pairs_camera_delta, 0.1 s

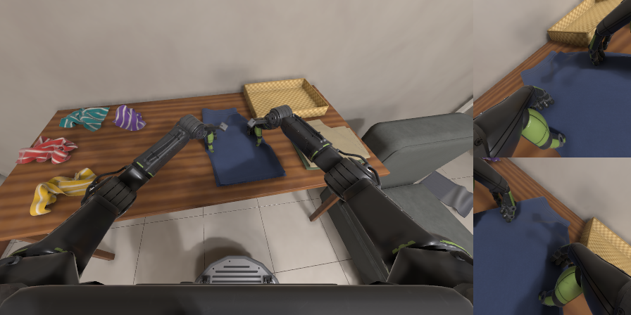R 79 -90 794, -11 65 75, -38 -72 58, 64, tips 15 7 124, 21 87 125, 4 87 125, -13 87 122, -27 89 109. L -107 -64 774, 12 61 78, -3 79 -62, 64, tips 15 -7 124, 21 -86 126, 4 -86 125, -13 -87 122, -27 -89 109. Base. Head 0 52. Camera 1350, 0 -62 -79

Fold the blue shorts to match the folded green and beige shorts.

R: position x=+0 y=+4 z=+2 rotation rx=-0.4 ry=+0.1 rz=-0.1 grip=+1 thumb thumb_x=+0 thumb_y=+0 thumb_z=+0 index index_x=+0 index_y=+0 index_z=+0 middle middle_x=+0 middle_y=+0 middle_z=+0 ring ring_x=+0 ring_y=+0 ring_z=+0 little little_x=+0 little_y=-1 little_z=+0 | L: position x=+1 y=+3 z=+3 rotation rx=-0.2 ry=+0.0 rz=+0.0 grip=+1 thumb thumb_x=+0 thumb_y=+1 thumb_z=+0 index index_x=+0 index_y=+0 index_z=+0 middle middle_x=+0 middle_y=+0 middle_z=+0 ring ring_x=+0 ring_y=+0 ring_z=+0 little little_x=+0 little_y=+1 little_z=+0 | head pan=+0.1 tilt=-0.1
